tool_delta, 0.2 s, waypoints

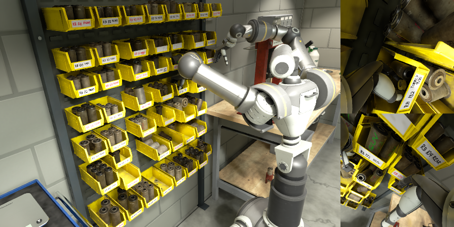R 277 286 1407, 0 100 0, -56 0 83, 81, tips 13 -10 103, 18 89 104, 3 90 105, -11 90 102, -24 88 86. L 12 426 1362, -34 93 -13, 52 7 -85, 16, tips 13 -19 104, 13 -59 105, 5 -37 62, -8 -33 55, -18 -33 50. Camera 1619, -2 39 92, 100 5 0

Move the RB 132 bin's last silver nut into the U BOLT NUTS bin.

R500500500 L501499501500500500499t500499500i500502500m500500500r500500499l500500499
